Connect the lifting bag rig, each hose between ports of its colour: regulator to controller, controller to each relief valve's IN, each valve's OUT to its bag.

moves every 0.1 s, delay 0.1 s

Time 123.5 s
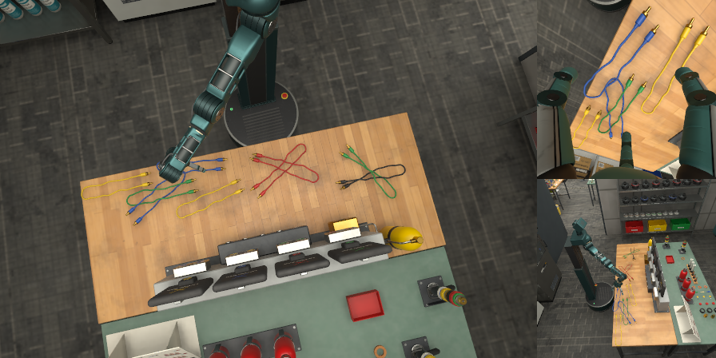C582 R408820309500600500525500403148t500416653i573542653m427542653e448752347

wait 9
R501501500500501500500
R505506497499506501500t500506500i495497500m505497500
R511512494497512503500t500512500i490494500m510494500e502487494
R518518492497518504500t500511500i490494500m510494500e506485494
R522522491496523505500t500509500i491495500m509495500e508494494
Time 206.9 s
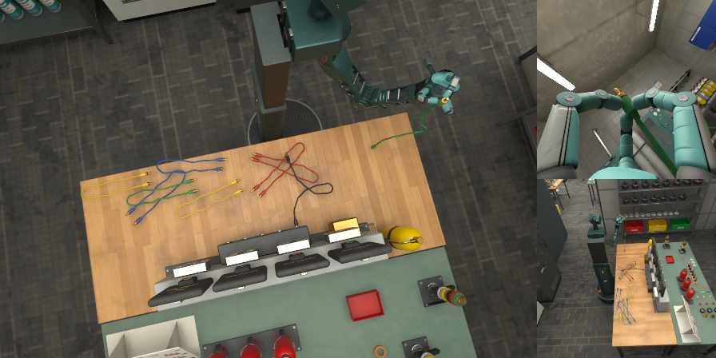C582 R627710334467439429474579444016t500485634i515508635m485509635e601809382

R539547510506475499500i491497494m509497494
R538547510508476499500i491497494m509497494
R536547510510477499500i491497494m510497494
R534550510513478500500i491497494m510497494
R531552509514480502500i491497494m510497494
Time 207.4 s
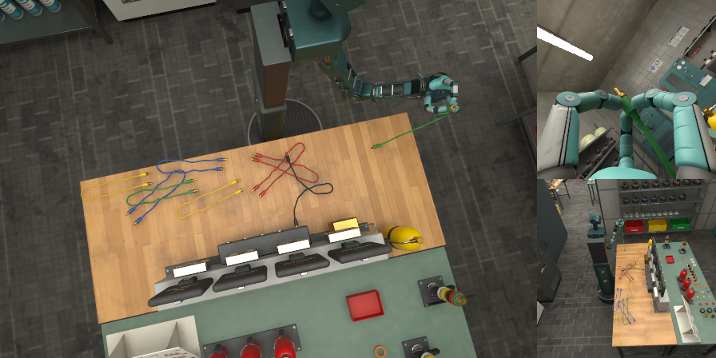C582 R649736340503448415502585448016t500485634i515508635m485509635e593817392

R525554508515481503500i491497494m510497494
R519556506516482504500i491497494m510497494
R511559502516484506500i491497494m510497494
R506560498517486507500i491497494m510497494
R503560493518487509500i491497494m510498494
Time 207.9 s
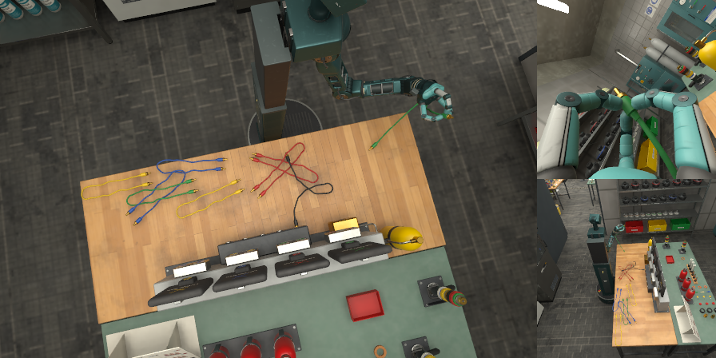C582 R663768343537475411510597477016t500485634i515508635m485509635e582823398

R503559490519488510500i491497494m510498494
R503559487519491511500i491497494m510497494
R504559485519494512500i491497494m510497494
R501558482518498511500i491497494m510497494
R498558479517501511500i491497494m510497494
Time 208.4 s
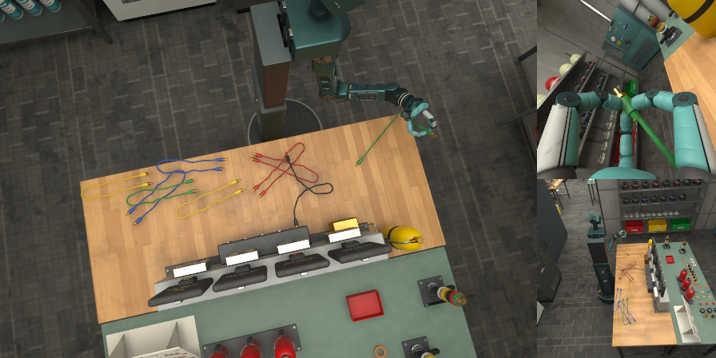C582 R665802338555514417492599512016t500485634i515508635m485509635e569828399

R492555475515504510500i491497494m510498494
R486552471514507509500i491497494m510498494
R483550469514508508500i491497494m510498494
R483549467514508507500i491497494m510498494
R484548466514508507500i491497494m510498494
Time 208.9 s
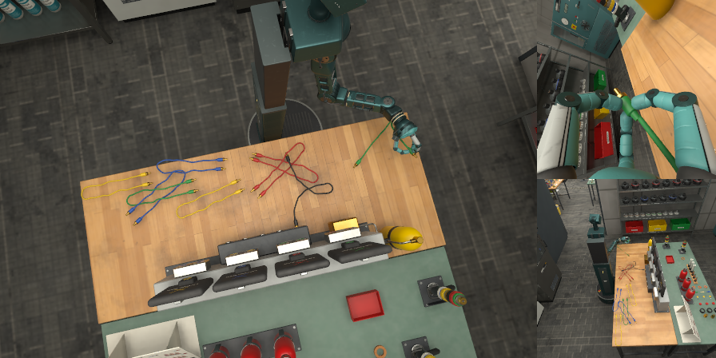C582 R660833323543546422478589540016t500485634i515508635m485509635e569828396

R484548465514508507500i491497494m510498494
R485547463515508507500i491497494m510498494
R487544463514508506500i491497494m510498494
R490532471511506504500i491497494m510498494
R493520482507504502500i491497494m510498494
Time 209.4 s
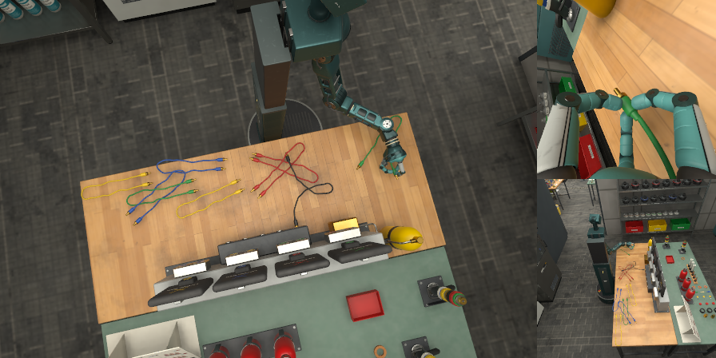C582 R651859304525569432476572565016t500485634i515508635m485509635e576824387

R497508492i491497494m510498494
R499502498i491497494m510498494
Ri491497494m510498494
Ri491497494m510498494
R500500500i491497494m510498494
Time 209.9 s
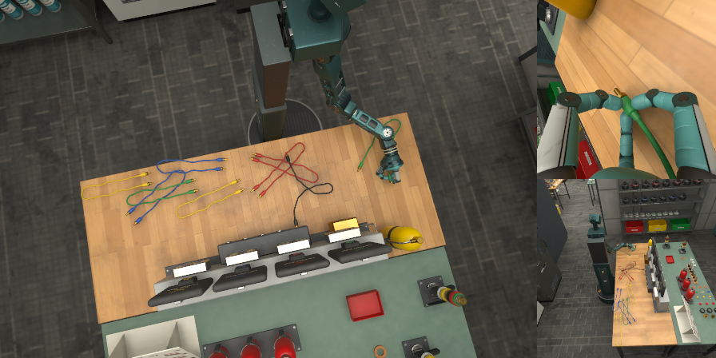C582 R649865299521574436477567570016t500485634i515508635m485509635e578823383

R500505500i491497494m510498494
R500510501i491497494m510498494
R500510500i491497494m510498494
R500507500i491497494m510498494
Ri491497494m510498494
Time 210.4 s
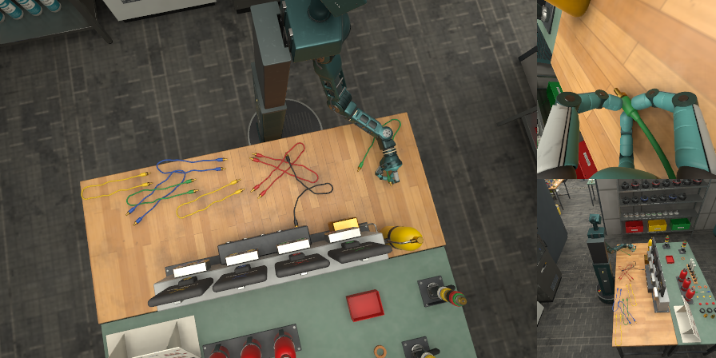C582 R649869299521574436477567570016t500485634i515508635m485509635e579822383

Ri491497494m510498494
Ri491497494m510498494
Ri491497494m510498494
Ri493498496m507498496
Ri497499499m503499499
Ri501500500m499500500
Rt500498500
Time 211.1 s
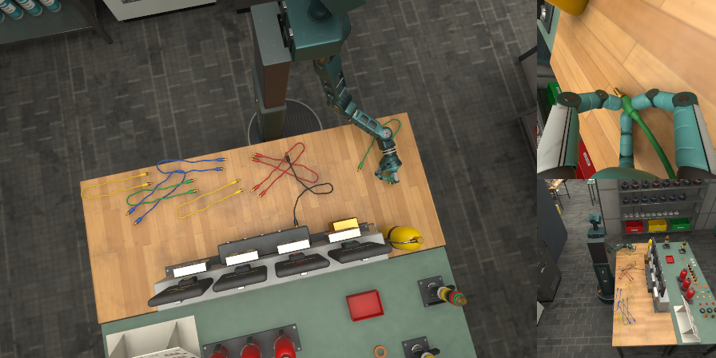C582 R649869299521574436477567570017t500485634i515509635m485509635e579822383

Rt500497500i502501500m498501500
Rt500496500i502501500m498501499
Rt500493501i505503500m495503500
Rt500488502i512507500m488507500
Rt500485505i519511507m483510508
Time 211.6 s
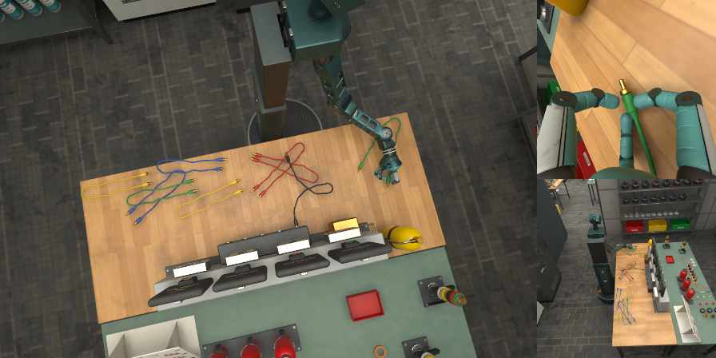C582 R649869299521574436477567570026t500479635i518511635m481511635e579822383

R500501500t500484512i522513514m478513516
Rt500484515i525514517m475514518
R499506501501500501500i526515514m475514514
Ri523513510m477513509
hold
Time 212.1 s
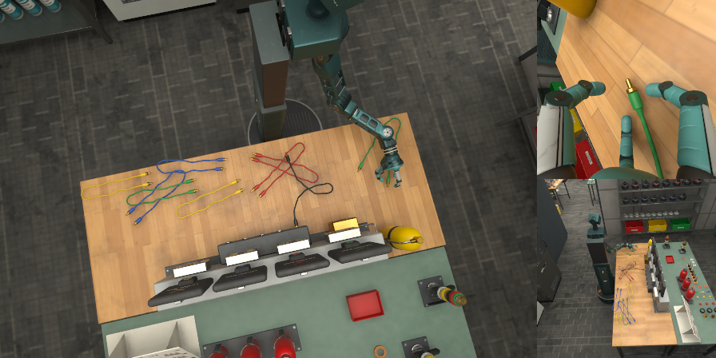C582 R650865299522573436478568570067t500456651i536521651m465520652e579822383

Ri521512503m479512502
Rt500498500m478512501
Ri522513501m477513500
Ri523513500m476514499
R498518498i524514500
R497513499m475514498
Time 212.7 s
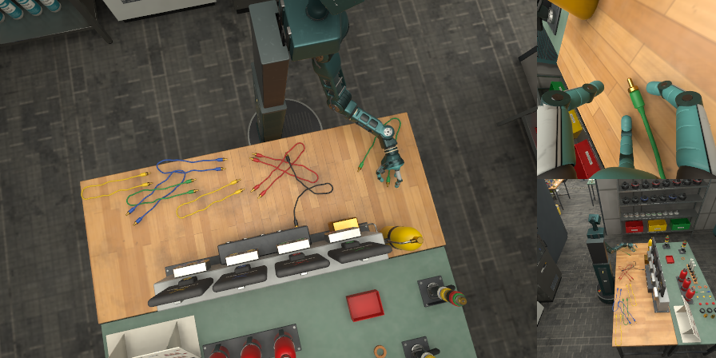C582 R650864299522573435478568570071t500454652i537521653m463521654e580822383

R495505500501499501500i524514499m476514498
R491488501497497499500
R485471501492494496500
R476465496486489494500i502501499m504498500
R466473493484484493500i485492500m517490501
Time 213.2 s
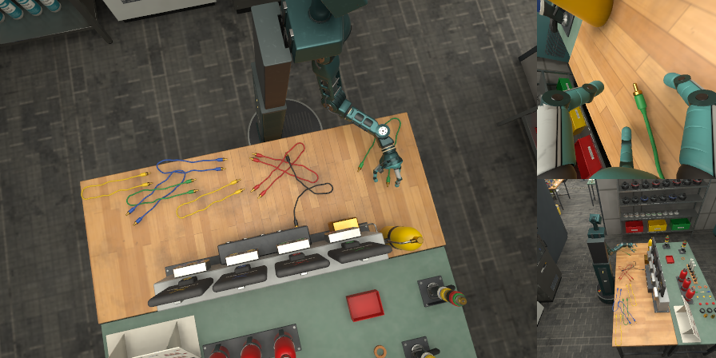C582 R646856299529568432476574563107t500454652i560535653m439535652e573825386

R459485493489483496500i482489500m519489501
R458493494494485499500i485491499
R471497496498490500500m507496499
hold
R499499501
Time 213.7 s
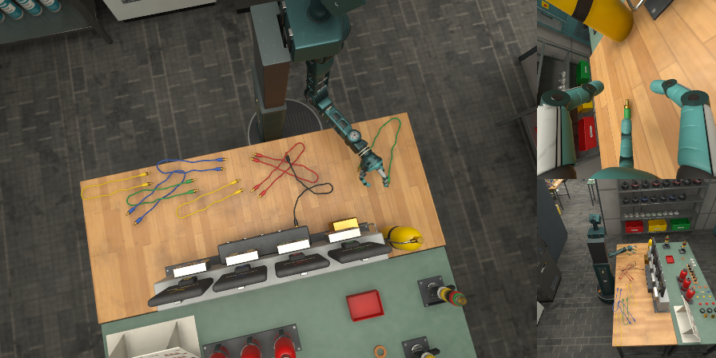C582 R628850296549556433466583545077t500454652i541524652m459524653e555830395

hold
R500499500
hold
hold
R499500500500500500500
R496499499500499500500
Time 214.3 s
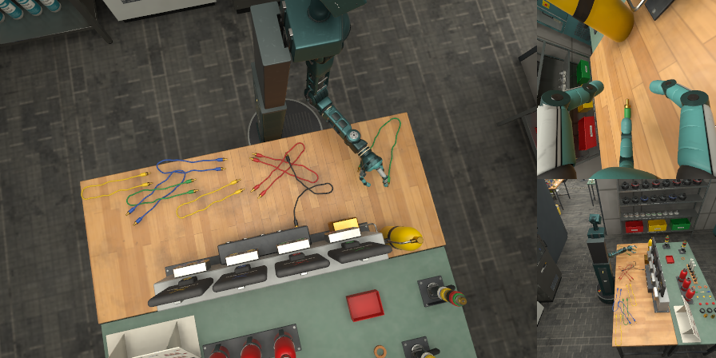C582 R628850296549556433466583545076t500454652i541523652m460523652e554830395

R492498498500498500500
R486499498501497501500
R481501499503496502500
R479502499505495503500
R475502499508494505500
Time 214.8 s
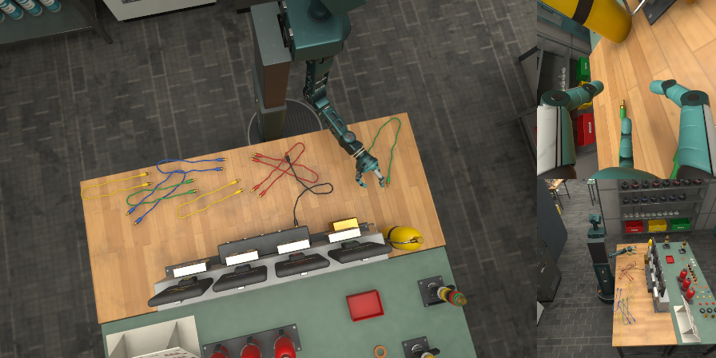C582 R623849295551558436463582544076t500454652i541523652m460523652e552830396

R470504500512494509500
R466504501516496513500
R465502501519498515500
R466502502521500517500
R469503504522502518500
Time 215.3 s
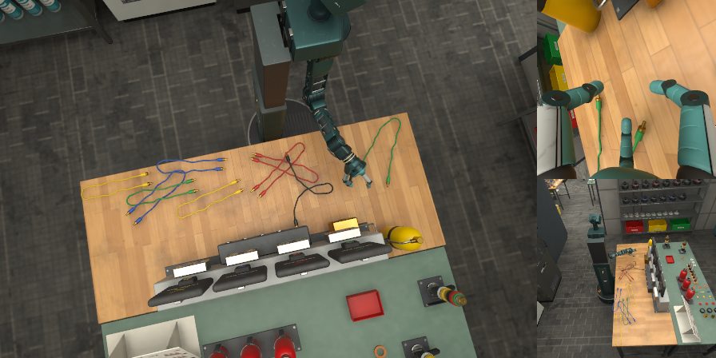C582 R606851296543579457446561558076t500454652i541523652m460523652e552830392

R471504506523504518500
R473505507523505518500
R474505509523505519500
R474503510522504519500
R477501510519504516500
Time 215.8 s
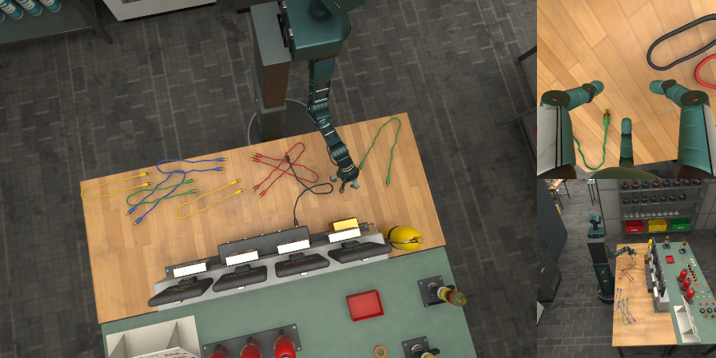C582 R589854300511599493438512578076t500454652i541523652m460523652e556826376

R483499508514504512500
R490498505508502508500
hold
R499500501
R500500500500500500500
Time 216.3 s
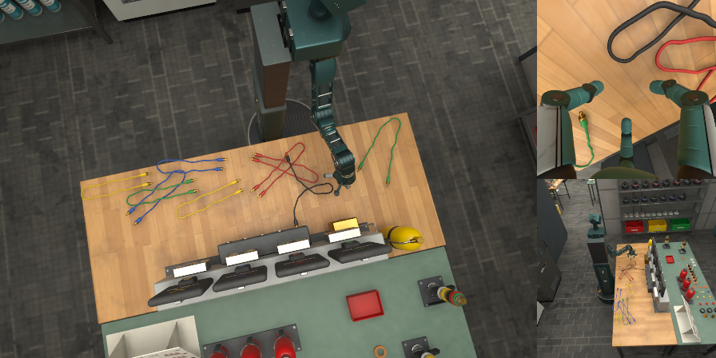C582 R581854304492599515443483580076t500454652i541523652m460523652e559822367

R500500500
B494500500
B481500500
B465500500
B453500500
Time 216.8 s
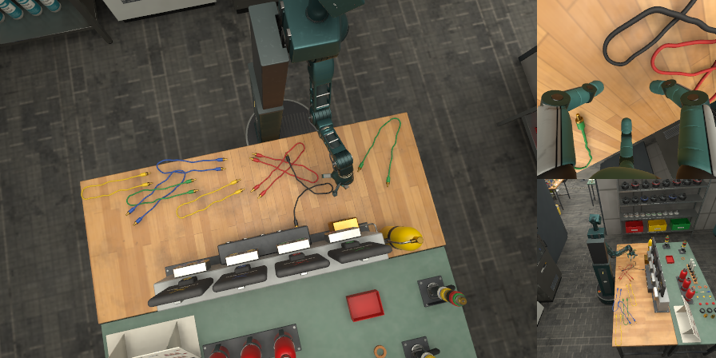C582 R577854303491598515443483580076t500454652i541523652m460523652e555822366

B448500500
B452500500
B463500500
B478500500
hold
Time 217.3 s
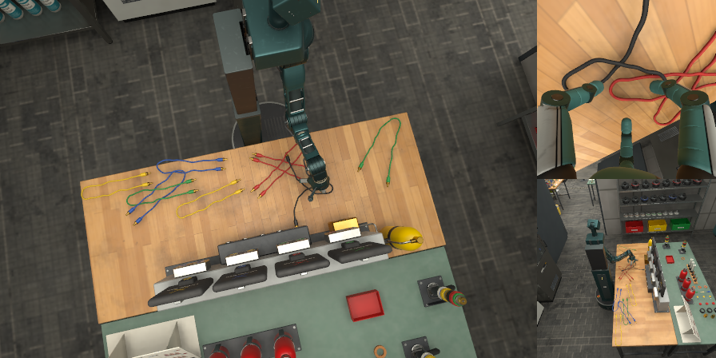C582 R551854298492599515443483580076t500454652i541523652m460523652e531822361

hold
hold
hold
hold
R488497504504501503500
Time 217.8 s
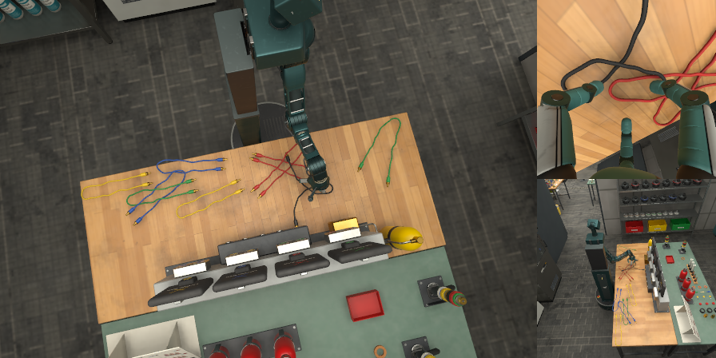C582 R552854298492599515443483580076t500454652i541523652m460523652e530822361

R480495508508502506500
R478497509509502508500
R481500508508501507500
R488501505505501504500
hold
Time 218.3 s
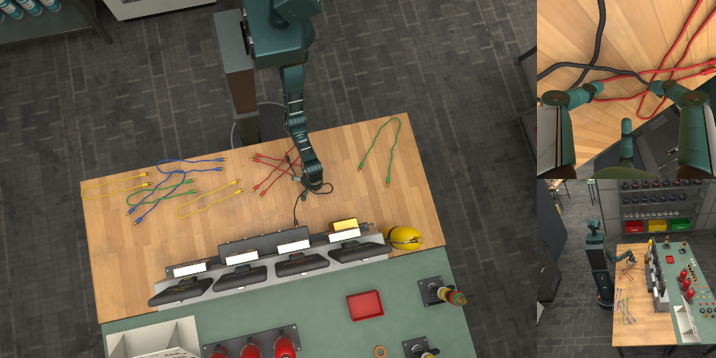C582 R542853302482594528448467579076t500454652i541523652m460523652e529821358

hold
hold
hold
R501515500
R501528501
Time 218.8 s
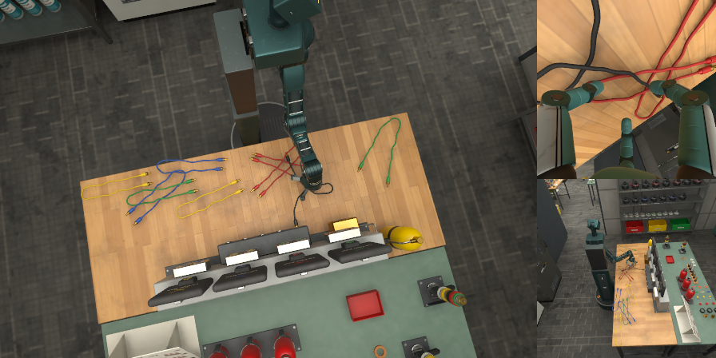C582 R542854302482594528448467579076t500454652i541523652m460523652e529820358

R501527502
R501518500
R500511500
R498505499
R490502495
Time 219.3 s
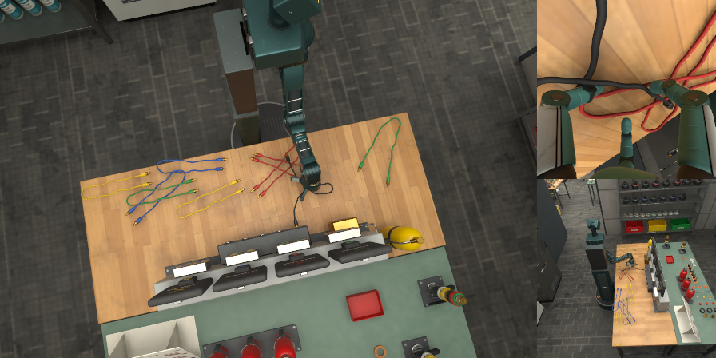C582 R542864302482594528448466579076t500454652i541523652m460523652e528822361

R481501491
R476501489
R475501488t500498501
R475501488
R475501488t500497501
